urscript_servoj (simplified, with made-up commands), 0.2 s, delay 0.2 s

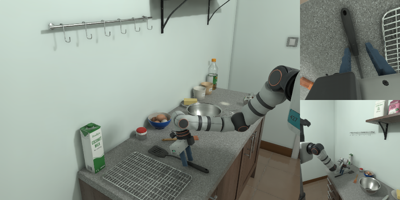R joints 16 25 81 36 -111 -136, 378 -319 28, -22 22 -95, 70 71 0, 42. Torso joints 851. Camera 680 589 721, -12 -92 -38, -99 14 -3
servoj([0.2874, 0.4334, 1.4092, 0.6346, -1.9395, -2.3748])
rq_move(144)
set_torso([0.851])

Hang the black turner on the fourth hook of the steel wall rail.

servoj([0.2932, 0.4164, 1.3683, 0.6112, -1.9103, -2.3963])
rq_move(143)
